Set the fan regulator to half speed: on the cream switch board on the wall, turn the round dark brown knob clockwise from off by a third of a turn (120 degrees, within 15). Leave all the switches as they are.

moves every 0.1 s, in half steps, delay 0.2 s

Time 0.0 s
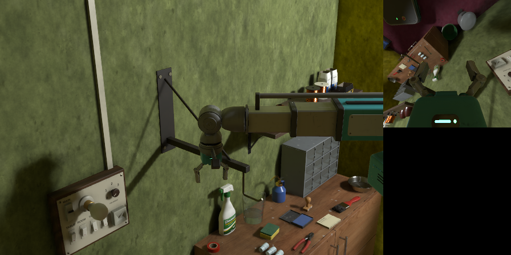C522 R514659539500600500401500484070e538610537

hold
R499500506504496499500
R499500511509490498500
R497498518516482497500
R496496527522476495500
R492494532528470493500
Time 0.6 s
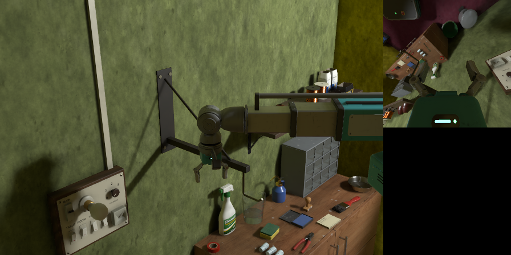C522 R514659542501600507403503477070e538610536

R488490536532464492500
R486486537534462491500
R485482535534464491500
R482478532535464490500
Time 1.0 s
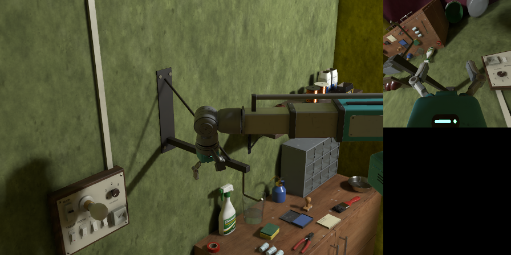C522 R511657549502596529412516455070e535610533

R481474531535464490500
R478472528534464488500
R476468524534464488500
R472466523534464488500
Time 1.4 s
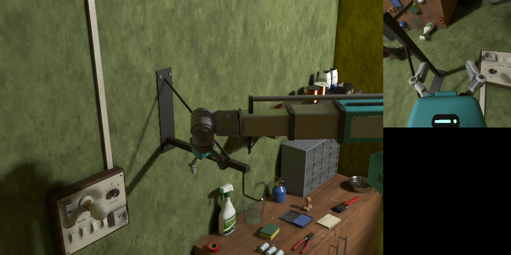C522 R507652556498585553429536439070e533610529

R472464520534464488500
R471462515536466487500
R470460511536466487500
R467458506534466485500
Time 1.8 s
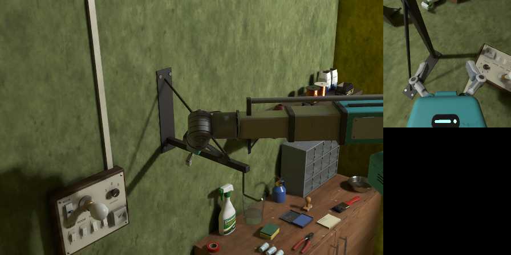C522 R501644560489569571451558435070e531610525

R467458503534466485500
R464456500536466487500
R465454495537466486500
R464456490536468484500
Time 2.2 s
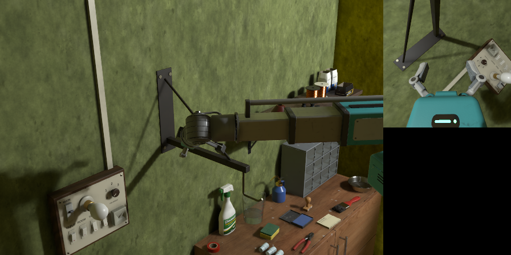C522 R494635561476551582474578444070e530610521

R463456486536468484500
R462456482537468486500
R464456478537468486500
R466458473537470483500
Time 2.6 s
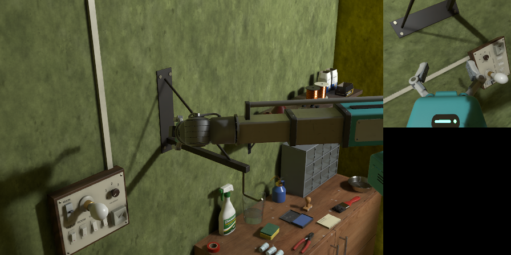C522 R486626558460532586496593464070e529610517

R465460469537470483500
R464460465539470484500
R466462461539470484500
R470466463536472487500
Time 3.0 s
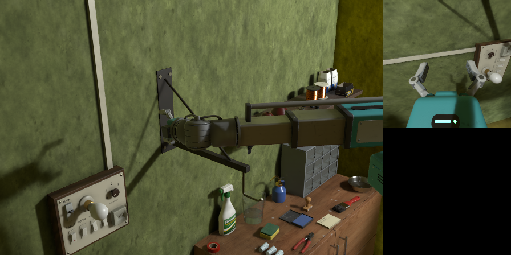C522 R478617551444514581514599492070e530610513

R474472464531476488500
R479480468525480490500
R486486476519486492500
R492490486512492496500
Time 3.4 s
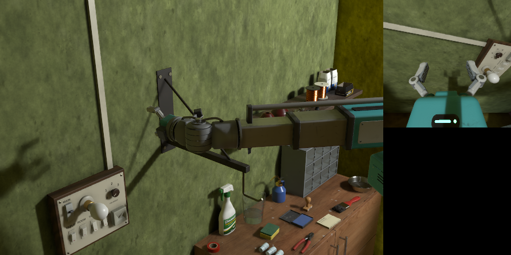C522 R472612543430502572523596519070e530610511

hold
hold
hold
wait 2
R500504500
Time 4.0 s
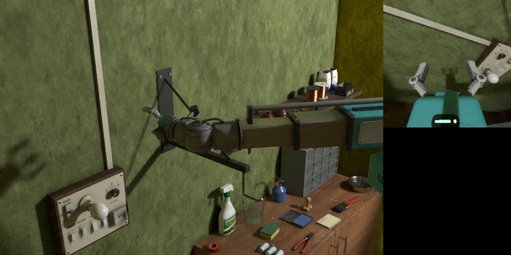C522 R471610542428500569524594525070e530610510

R500512500e500512500
R500522500e501522502
R500530500e501530502
R500536500e501538502
R500544500e501540502
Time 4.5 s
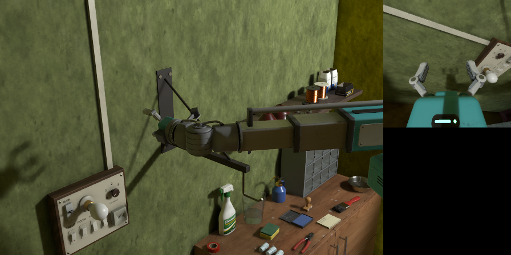C522 R471614542428500569524594525070e530615510

R500552500e501544502
R500558500e501544502
R500554500e501544502
R500548500e501544502
